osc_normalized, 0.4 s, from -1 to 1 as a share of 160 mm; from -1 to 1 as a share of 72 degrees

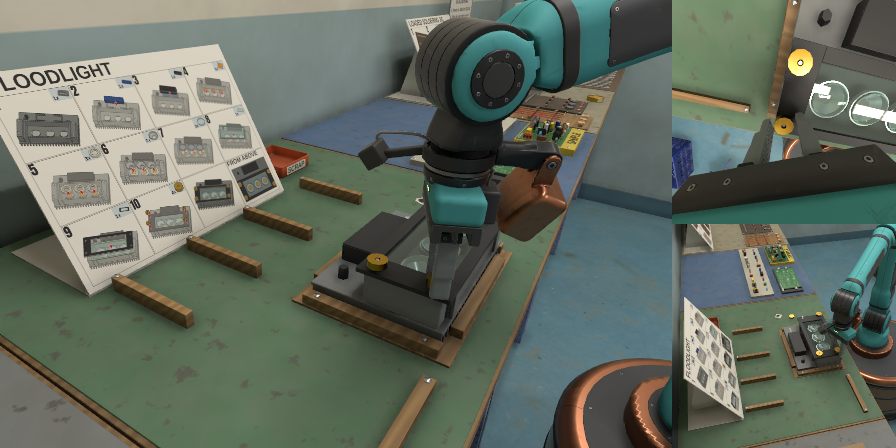R 335 531 94, 0 0 -100, 69 -72 0, 32. Camera 86 911 388, 66 -59 -47, -65 -76 4

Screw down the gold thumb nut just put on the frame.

[-0.002, -0.006, 0.003, -0.001, 0.001, -0.019, 1.00]
